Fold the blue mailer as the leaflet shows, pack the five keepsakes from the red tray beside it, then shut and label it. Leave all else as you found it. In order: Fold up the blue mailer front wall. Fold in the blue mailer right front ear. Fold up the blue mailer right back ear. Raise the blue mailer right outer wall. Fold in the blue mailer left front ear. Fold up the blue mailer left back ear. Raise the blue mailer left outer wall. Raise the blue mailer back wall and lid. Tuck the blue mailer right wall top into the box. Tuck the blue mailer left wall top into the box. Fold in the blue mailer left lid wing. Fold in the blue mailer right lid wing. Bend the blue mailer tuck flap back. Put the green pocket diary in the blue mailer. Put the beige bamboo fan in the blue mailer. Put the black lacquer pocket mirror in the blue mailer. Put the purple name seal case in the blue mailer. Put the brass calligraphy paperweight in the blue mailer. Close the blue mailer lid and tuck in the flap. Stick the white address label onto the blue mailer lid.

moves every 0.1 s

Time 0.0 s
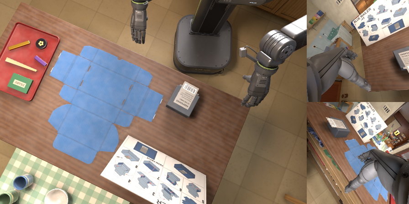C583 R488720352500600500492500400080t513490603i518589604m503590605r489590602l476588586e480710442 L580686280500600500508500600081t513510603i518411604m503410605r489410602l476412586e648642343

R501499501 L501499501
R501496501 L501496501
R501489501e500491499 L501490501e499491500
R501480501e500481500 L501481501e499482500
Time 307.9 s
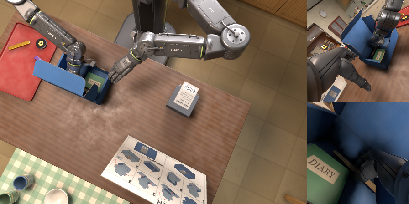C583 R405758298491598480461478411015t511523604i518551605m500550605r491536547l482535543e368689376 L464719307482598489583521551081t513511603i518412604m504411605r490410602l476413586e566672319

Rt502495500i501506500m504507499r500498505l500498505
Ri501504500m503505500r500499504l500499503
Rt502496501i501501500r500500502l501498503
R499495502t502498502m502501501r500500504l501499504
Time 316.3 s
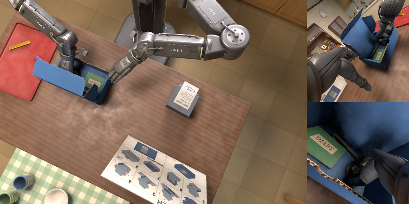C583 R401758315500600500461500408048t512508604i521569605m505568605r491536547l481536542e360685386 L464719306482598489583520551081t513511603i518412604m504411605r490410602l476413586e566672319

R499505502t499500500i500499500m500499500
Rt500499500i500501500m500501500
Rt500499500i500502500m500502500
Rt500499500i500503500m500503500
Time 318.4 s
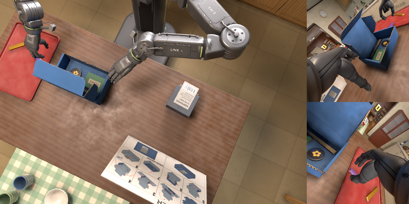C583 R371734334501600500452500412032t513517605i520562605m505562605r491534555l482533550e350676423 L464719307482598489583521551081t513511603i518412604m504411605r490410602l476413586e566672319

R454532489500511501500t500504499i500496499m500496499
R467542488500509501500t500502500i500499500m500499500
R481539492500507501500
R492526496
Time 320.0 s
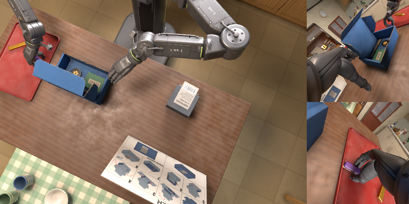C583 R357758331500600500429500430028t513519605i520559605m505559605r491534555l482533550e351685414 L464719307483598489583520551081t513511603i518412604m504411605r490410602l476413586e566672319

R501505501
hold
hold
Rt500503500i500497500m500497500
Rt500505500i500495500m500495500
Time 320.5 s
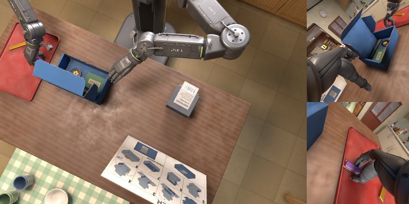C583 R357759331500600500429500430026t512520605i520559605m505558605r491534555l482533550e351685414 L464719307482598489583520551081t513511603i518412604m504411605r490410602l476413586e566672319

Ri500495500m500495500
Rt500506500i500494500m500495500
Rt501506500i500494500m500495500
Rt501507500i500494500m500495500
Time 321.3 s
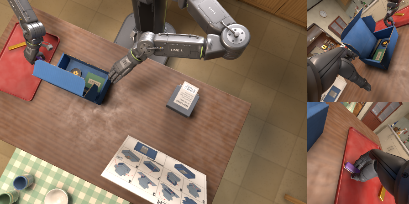C583 R357759331501600500429501430015t512523605i520550606m505551605r491534554l482533549e351685414 L464719307482598489583521551081t513511603i518412604m504411605r490410602l476413586e566672319

R500502500499500501500t504531487i498488495m499489494r500500497
R500498500i498486494m499487494l501500498e500497498
R500491501r500500498e499495501
R500472500r500500498l500500498e500488505
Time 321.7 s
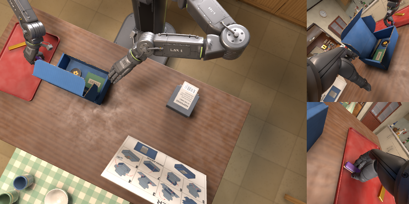C583 R357757331500600500429500430014t512524605i521550605m505551605r492534552l483533547e351684414 L464719306483598490583520551081t513511603i518412604m504411605r490410602l476413586e566672319

R500455501r500500498l500500498e499484511
R501458501
Rr500500498l500500498
hold
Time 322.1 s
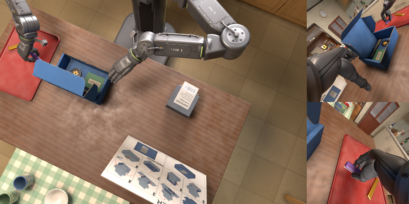C583 R357746331500600499429499430014t512524605i521550605m505551605r492534550l482533545e350680417 L464719307482598489583521551081t513511603i518412604m504411605r490410602l476413586e566672319

hold
R500499501r500501498l500501499
hold
R507490504500496500500
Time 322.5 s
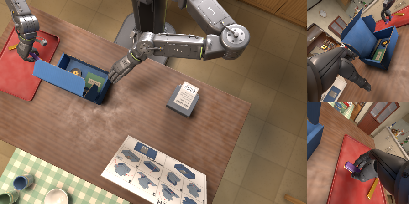C583 R357746331500600500429500430014t512524605i521550605m505551605r492535548l482534543e350680417 L464719307483598489583520551081t513511603i518412604m504411605r490410602l476413586e566672319

R519474508500489500500
R533464511500484500500
R546464511500481500500
R554473505500482500500
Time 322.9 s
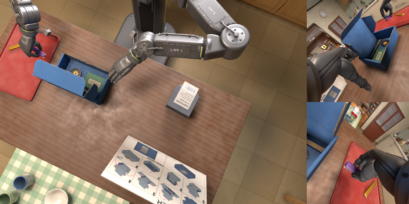C583 R368735334499600499442499418014t512524605i521550605m505551605r492535547l482534543e350678422 L464719307482598489583520551081t513511603i518412604m504411605r490410602l476413586e566672319

R559485495501485500500e503488475
R562493486501489499500e506487458
R562498481501491499500e510487448
R562500477500493499500e514490443
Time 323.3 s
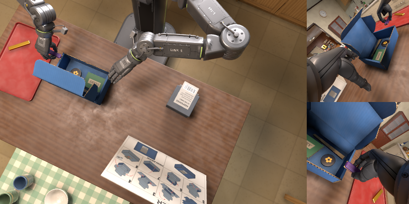C583 R388732329500600500454500411014t512524605i521550605m505551605r492535548l482534543e352674411 L464719306483598489583520551081t513511603i518412604m504411605r490410602l476413586e566672319

R560501475500494500500e520487439
R559502472e526483437
R557503470500497500500e533480437
R556503468499497499500e539481440
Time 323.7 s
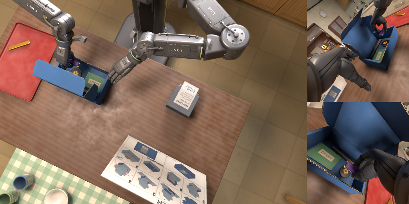C583 R408734320500600501458500409014t512524605i521550605m505551605r492535548l482534543e360669390 L464719306483598489583520551081t513511603i518412604m504411605r490410602l476413586e566672319

R555503467e542486444
R550510469499498500500e544489449
R541522471e541501455
R528536476e531514465
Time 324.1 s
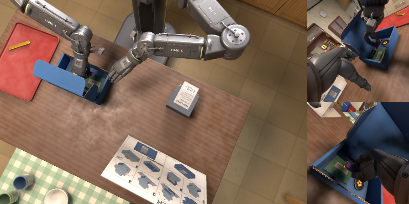C583 R425738309499600501460500408014t512524605i521550605m505551605r492535547l482534543e374664371 L464719306483598489583520551081t513511603i518412604m504411605r490410602l476413586e566672319

R513547483499499499500e518529476
R503547490i496485494r500501499l500501499e508537485
R498540496
R498529500
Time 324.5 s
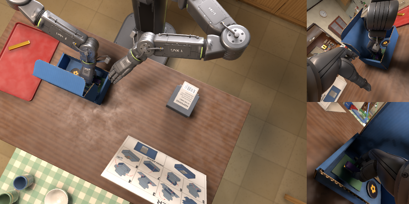C583 R427753305500600500461500408014t512524605i519551606m505551605r492535547l481535542e379674365 L464719306482598489583520551081t513511603i518412604m504411605r490410602l476413586e566672319

R498518501
R499510502t502515496i499492497m500493497
Rt500499500i501500500m500499500
R499502501500500500500i500501500m500501500
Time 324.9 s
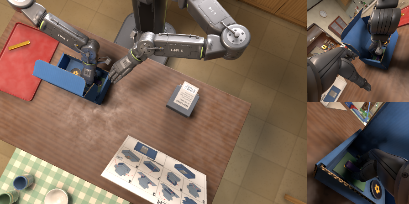C583 R427756305500600500461500408016t512523605i520552606m505552606r492535547l481535542e379678364 L464719307482598489583521551081t513511603i518412604m504411605r490410602l476413586e566672319

R499502501t500498500i500501500m500501500
Rt500498500i500502500m500502500
Rt500498500i500502500m500502500
Rt500497500i500503500m500503500
hold
R499494502t500497500m500502500
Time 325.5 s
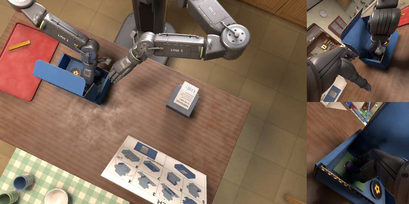C583 R427756304500600500461500408020t512522604i519554605m505555605r492535547l481535542e379678364 L464719307482598489583520551081t513511603i518412604m504411605r490410602l476413586e566672319

R499481503t500496500i500502500
R499464505t500498500i500502500r500500501l500500501
R500448510t500502500i500501500m500499500r500499503l500499503e493467512
R491446517500499500500t501504500i500499500r500498506l501497504e486465521
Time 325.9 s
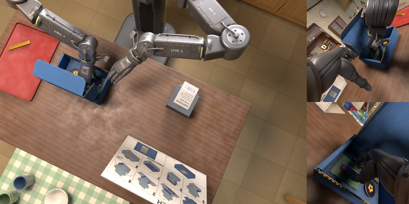C583 R426747306500600500461500408024t512519604i519556605m505556605r492535548l481535543e377672367 L464719306482598490583520551081t513511603i518412604m504411605r490410602l476413586e566672319

R475455526500498500500m501499500l500499503e473470535
R459470533500497500500l500500502e463481547
R448482537501497500500t500501500r500500502l500500501e459490556
R443490538501496500500i501500500r500500502l500500501e460497562
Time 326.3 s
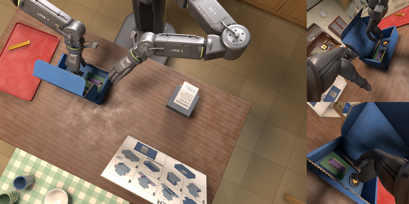C583 R418735314500600499463499407020t513523604i519555605m505555605r492533553l481534547e367664381 L464719306482598490583521551081t513511603i518412604m504411605r490410602l476413586e566672319

R441493537501495500500r500500503l501499503
R440495535500494500500t500497500i500504500m500504500r500500502
R439496533500492500500i500504500
R437497530501489501500m500503500
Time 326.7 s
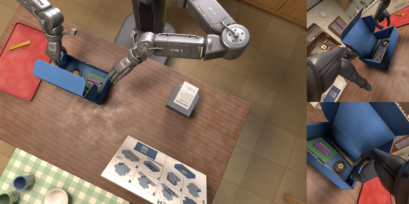C583 R395733327500600499470499405024t512521604i520558605m506558605r492533555l482532550e354666405 L464719307482598490583521551081t513511603i518412604m504411605r490410602l476413586e566672319

R436498527501487501500
R436500525501486500500
R436502524500486500500e496529558
R436505523500485500500
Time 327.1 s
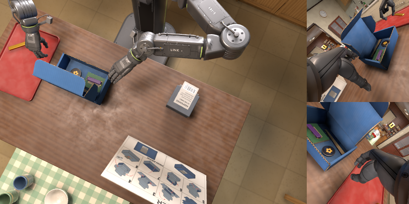C583 R373733335501600500485500401026t512520604i520559605m506559605r492533556l482532550e351674428 L464719307482598489583521551081t513511603i518412604m504411605r490410602l476413586e566672319

R435508524500485501500
R436510524500484501500
R437512524500484501500
R438514523499482501500
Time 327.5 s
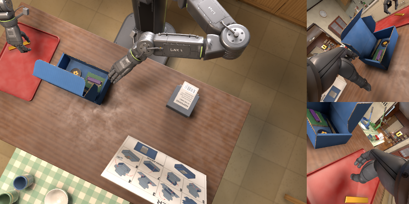C583 R351736343501600500504500400026t512520604i520559605m506559605r492533556l482532550e351681440 L464719307482598489583520551081t513511603i518412604m504411605r490410602l476413586e566672319

R438516523499481501500
R444522520500481501500
R455530516500484501500
R470530511500489501500
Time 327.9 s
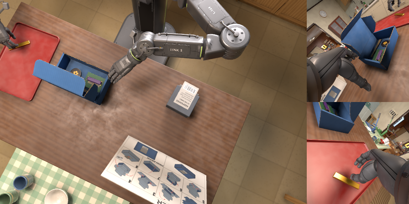C583 R332744350501600500525500403026t512520604i520559605m506559605r492533556l482532550e351682438 L464719307483598489583520551081t513511603i518412604m504411605r490410602l476413586e566672319

R485520506
R495508503
hold
hold
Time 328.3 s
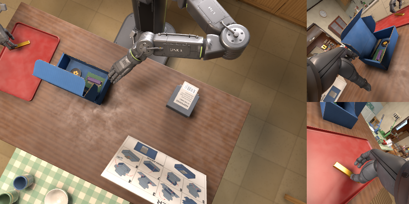C583 R327749352500600500529500404026t512520604i520559605m506559605r492533556l482532550e351683436 L464719307483598489583520551081t513511603i518412604m504411605r490410602l476413586e566672319

hold
R501511500500498501500
R501522500500497501500
R502526500e498504488
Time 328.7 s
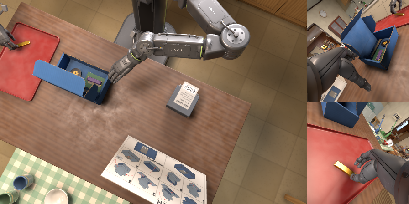C583 R327752352500600500531500405026t512520604i520559605m506559605r492533556l482532550e351684435 L464719307483598489583520551081t513511603i518412604m504411605r490410602l476413586e566672319

R502523500e498502490
R501516501
R501510501
hold
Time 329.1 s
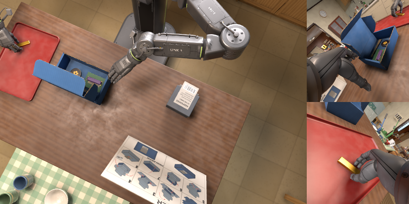C583 R327759351500600500532500405026t512520604i520559605m506559605r492533556l482532550e350685432 L464719307483598489583520551081t513511603i518412604m504411605r490410602l476413586e566672319

hold
hold
Rt500503500i500497500m500497500
Rt500505500i500495500m500495500
hold
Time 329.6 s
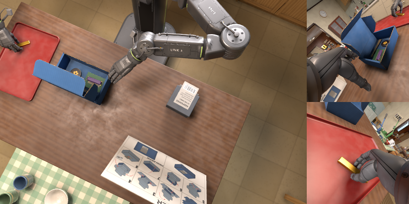C583 R328759351499600500532500405021t512522604i520557606m506555605r492533556l482532550e350685432 L464719307482598489583520551081t513511603i518412604m504411605r490410602l476413586e566672319

Rt500505500i500494500m500495500
Rt501500500i500494500m500495500
Ri500494500m500495500
Rt500499500i500493500m500499500
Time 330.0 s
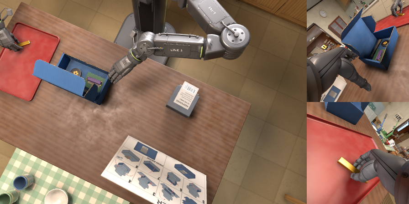C583 R328759351499600500532500405017t513522605i520553606m506551606r492533556l482532550e350685432 L464719307482598489583520551081t513511603i518412604m504411605r490410602l476413586e566672319

Ri500492500
Ri499492499
Rt500503500i499493499m500498500
Rt501513497i498492497m499494498r500501499l500500499
Rt502523492i497488494m499490495r500500497l500500498
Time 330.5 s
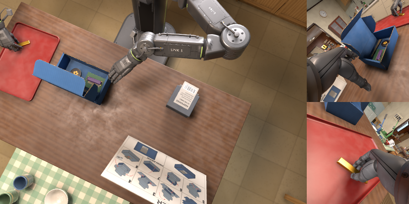C583 R328758351499600499532500405014t512523605i520549607m505549605r492534555l482533549e350685432 L464719307482598489583520551081t513511603i518412604m504411605r490410602l476413586e566672319

Rt503529488i496484492m499488493
R500499502t503527489l501500498
R500491502i497483493m499487494r500500498l501501498
R500472501500500500500t504527489r500500498
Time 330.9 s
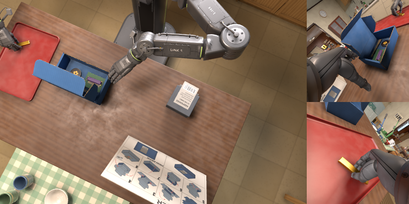C583 R327758352500600500532500405012t512524604i516549606m504549605r492533552l483533547e350685432 L464719307483598489583520551081t513511603i518412604m504411605r490410602l476413586e566672319

R501454501t503527489r500500498l500500498
R502457501
Rt501527489i501482493m501489495r500500498l500500498
hold
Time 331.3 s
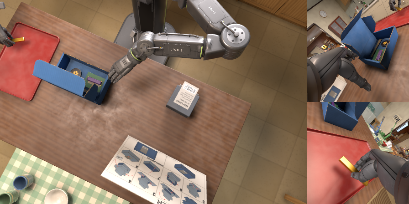C583 R328746352499600500532500405012t513524604i517549606m505548605r492533550l482533545e351683437 L464719307482598489583520551081t513511603i518412604m504411605r490410602l476413586e566672319

R500497500
Rt501527489i499483493r500501498l500501499
hold
hold
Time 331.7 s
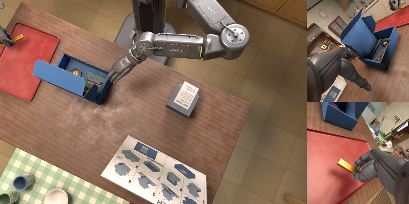C583 R327746352500600500532500405012t510524604i521547606m507550606r492534548l482534543e351682436 L464719307483598489583520551081t513511603i518412604m504411605r490410602l476413586e566672319

R521489494500507500500i497486494m498486492r499501499l500501499
R540480486500514500500
R556474481500519500500t506527490
R562474479499519500500
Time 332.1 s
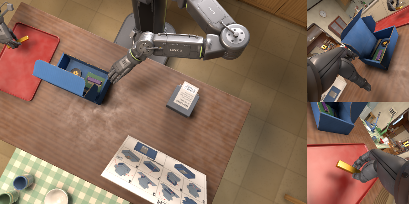C583 R340740347499600501517501401011t509524604i522547606m507550606r491535547l482535543e351682440 L464719307483598489583520551081t513511603i518412604m504411605r490410602l476413586e566672319

R564477479499518500500t508527489i496488495m497485492r500501499e500492496
R564481478499517499500e498489487
R564485478499517499500e497486478
R565488478499517499500i496486494m502488494e497484468
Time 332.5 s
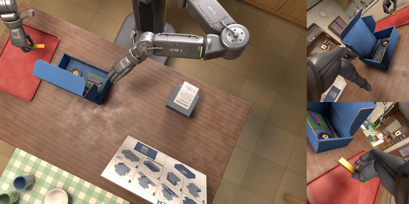C583 R361734340499600500497500400012t513523605i521548606m502548605r491536547l482535542e351679437 L464719307483598489583520551081t513511603i518412604m504411605r490410602l476413586e566672319

R565491478499516499500
R565493478499516499500
R565497477500515499500
R565499476500515499500t502528489i497484493
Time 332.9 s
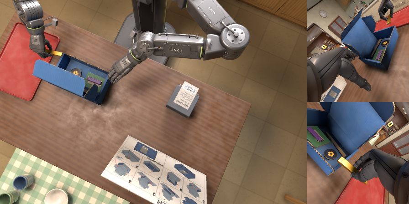C583 R383732332500600500478500402012t514524605i520548606m506548605r491536547l482535542e351673421 L464719307483598489583520551081t513511603i518412604m504411605r490410602l476413586e566672319

R563501472500513499500e515482426
R560501467499511500500
R557501462499508500500
R554502458499506500500
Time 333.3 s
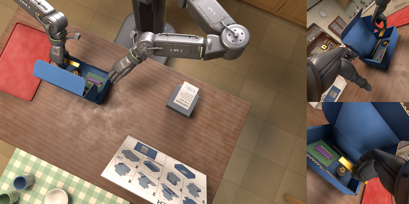C583 R403733320499600500466500406012t514524605i518548606m506548605r491536547l482535542e357668396 L464719306483598489583520551081t513511603i518412604m504411605r490410602l476413586e566672319

R552502456499504499500t501528488e540497433
R549505455499504499500
R542515458
R533527463499503500500
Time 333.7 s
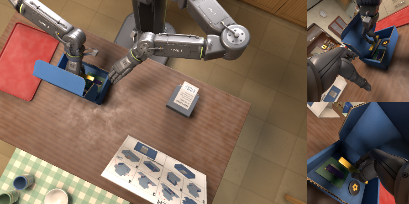C583 R420737305500600500462500407012t512524604i518548606m506548605r491536547l482535542e370668374 L464719306483598489583520551081t513511603i518412604m504411605r490410602l476413586e566672319

R518541471
R506549480e517531479
R498545490
R497535497
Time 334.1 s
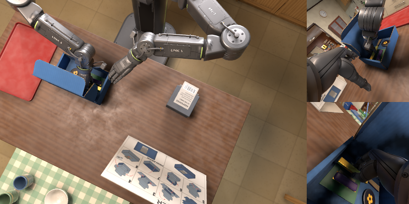C583 R423752298500600500461500408012t512524604i518548606m506549605r491536547l482535542e378678365 L464719306482598489583520551081t513511603i518412604m504411605r490410602l476413586e566672319

R497522501
R498514501t501521493i499488496m499491496
Rt500507499i500496499m500497499
R499503501t500499500i500501500m500501500
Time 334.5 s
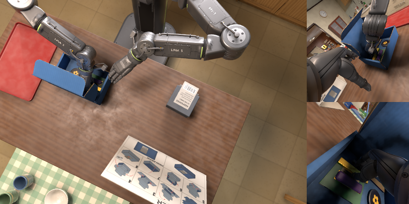C583 R423756297500600499461499408014t512522605i519549606m505549605r491536547l482535542e378682365 L464719307482598489583521551081t513511603i518412604m504411605r490410602l476413586e566672319

Rt500499500
Rt500499500i499502500m500502500
Rt500498500i499502500m500502500
Rt501497500i499503500m500503500
Rt501496500
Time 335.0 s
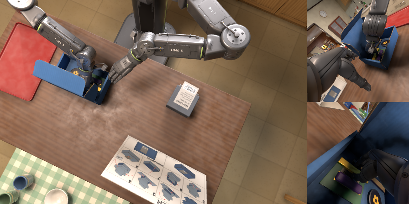C583 R423756297500600499461499408018t511522604i518552606m506552605r491536547l482535542e378682365 L464719307482598489583520551081t513511603i518412604m504411605r490410602l476413586e566672319

R499500502t501496500
R499489503t501496500
R499475504t501496500
R500458507t501500500i501501499r500500501l500500501e495472507
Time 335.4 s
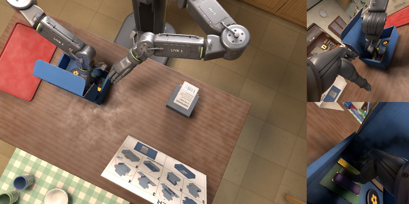C583 R422754298500600500461499408023t512518604i518553606m506554605r491536547l482535542e378680365 L464719306482598490583520551081t513511603i518412604m504411605r490410602l476413586e566672319

R500448513t500505500i501502499r500499503l500499503
R491450524501498500500t500506500i502501499r500499506l500498505
R479459534501496500500r500500504l500499503
R466472542501493500500t500503500r500500502
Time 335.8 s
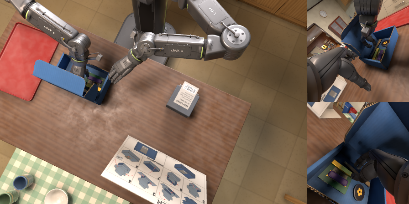C583 R420738304500600499463499407018t513523604i520554605m506554605r492535552l482533547e372670372 L464719306482598490583521551081t513511603i518412604m504411605r490410602l476413586e566672319

R458483545500492500500r500500502l500500501e460490556
R454489547501491500500e461494563
R454491547500491500500e464498569
R455489547499488500500r500500502l501500501
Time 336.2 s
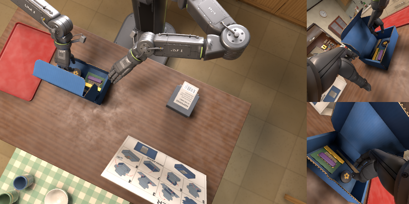C583 R405733319500600499472499404017t513524604i520554605m506554605r492535553l481533548e359667393 L464719307482598490583521551081t513511603i518412604m504411605r490410602l476413586e566672319

R456486545497486500500t500497500i500503500m500504500l501500501
R459483540494483500500t500491500i500509500m500509500l500500501
R463481535492481501500t500487500i500512500m500513500r500499501l500500501
R466480530491480501500l500500501
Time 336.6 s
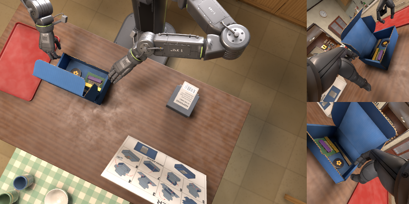C583 R391727333500600493490493401032t513517604i520562605m506562606r492534555l482533549e351672421 L464719307482598489583521551081t513511603i518412604m504411605r490410602l476413586e566672319

R469480527491480500500t500494500
R470480526491480500500i500502500
R472481524491481500500l500500501
R480486517493486500500
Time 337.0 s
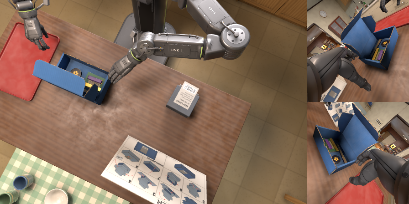C583 R381721341503598482514482403043t513511604i520567605m506567605r492534555l482533550e352680442 L464719307482598490583520551081t513511603i518412604m504411605r490410602l476413586e566672319

hold
R497497503
hold
hold
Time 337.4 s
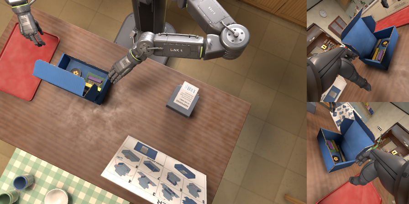C583 R378719343505598479520479404043t513511604i520567605m506567605r492534556l482533550e353682447 L464719306483598489583520551081t513511603i518412604m504411605r490410602l476413586e566672319

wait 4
R500500501
hold
hold
R501499501
hold
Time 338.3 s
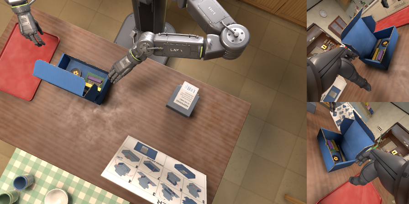C583 R378719343504598480520479404043t513511604i520567605m506567605r492534555l482533550e353682447 L464719307483598489583520551081t513511603i518412604m504411605r490410602l476413586e566672319

hold
R501497501 L501498501
R501491501e500490499 L501492501e499492499
R501482501e500481499 L501482501e499483499
R501474501e500472499 L501473501e499474499
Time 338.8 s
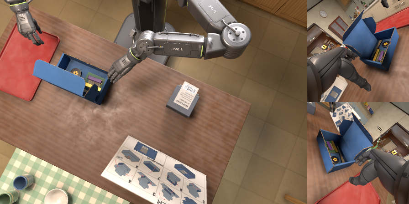C583 R378715343504598480520479404043t513511604i520567605m506567605r492534556l482533550e353680447 L464715307483598489583520551081t513511603i518412604m504411605r490410602l476413586e566670319

R501468501e500470499 L501468501e499470500
R501466501e500470499 L501466501e500469500
R501467501e500470499 L501467500e499470500
R501470501e500471499 L501470500e499471500
